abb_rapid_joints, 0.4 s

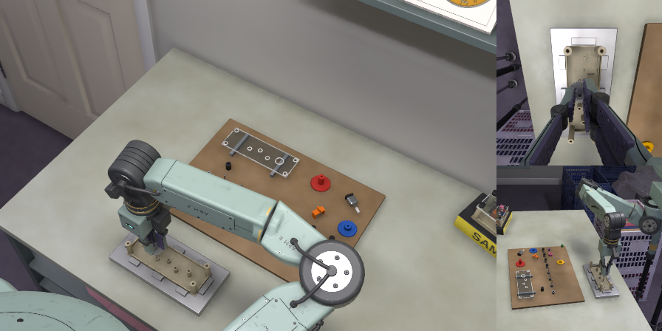R joints 21 107 -76 125 -68 91 8, 490 265 87, 0 0 -100, 99 14 0, 10. Torso joints 599. Base. Camera 148 -277 1148, 46 40 -80, 66 -75 1
MoveAbsJ [21.0,107.1,-76.1,124.5,-68.1,91.3,7.9], vmax, fine, tool0;
g_MoveTo 9.9;
Set_torso [599.4];
Set_base [0.0,0.0,0.0];

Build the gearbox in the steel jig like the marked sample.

MoveAbsJ [21.0,106.9,-76.4,124.3,-68.2,91.2,7.6], vmax, fine, tool0;
g_MoveTo 0.0;
Set_base [-0.2,0.0,0.0];
